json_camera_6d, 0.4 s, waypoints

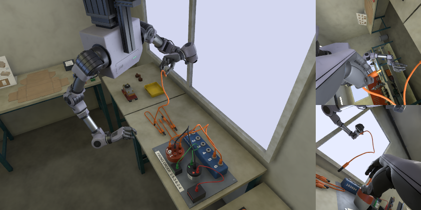R -155 191 1370, 89 26 36, 43 -76 -49, 30, tips 15 24 124, 23 70 125, 5 69 125, -11 40 66, -27 38 60. L 43 -203 1334, -34 86 -38, 92 21 -34, 7, tips 14 -34 125, 21 -57 126, 5 -56 125, -12 -43 56, -28 -40 51. Base. Camera 1983, -6 -77 -64
{"right": {"position": [-0.155, 0.191, 1.370], "rotation": [-0.146, -0.597, 0.789, 0.426, -0.758, -0.494], "gripper": 0.030, "thumb": [0.015, 0.024, 0.124], "index": [0.023, 0.070, 0.125], "middle": [0.005, 0.069, 0.125], "ring": [-0.011, 0.040, 0.066], "little": [-0.027, 0.038, 0.060]}, "left": {"position": [0.043, -0.203, 1.334], "rotation": [0.211, 0.465, 0.859, 0.918, 0.208, -0.338], "gripper": 0.007, "thumb": [0.014, -0.034, 0.125], "index": [0.021, -0.057, 0.126], "middle": [0.005, -0.056, 0.125], "ring": [-0.012, -0.043, 0.056], "little": [-0.028, -0.040, 0.051]}, "base": [0.000, 0.000, 0.000]}

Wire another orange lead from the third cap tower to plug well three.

{"right": {"position": [-0.142, 0.178, 1.379], "rotation": [-0.287, -0.350, 0.892, 0.276, -0.921, -0.273], "gripper": 0.031, "thumb": [0.015, 0.024, 0.124], "index": [0.023, 0.070, 0.125], "middle": [0.005, 0.069, 0.125], "ring": [-0.012, 0.040, 0.065], "little": [-0.027, 0.038, 0.060]}, "left": {"position": [0.044, -0.201, 1.336], "rotation": [0.211, 0.467, 0.859, 0.918, 0.208, -0.338], "gripper": 0.000, "thumb": [0.019, -0.068, 0.110], "index": [0.020, -0.040, 0.119], "middle": [0.005, -0.042, 0.118], "ring": [-0.012, -0.042, 0.056], "little": [-0.027, -0.040, 0.051]}, "base": [0.000, 0.000, 0.000]}
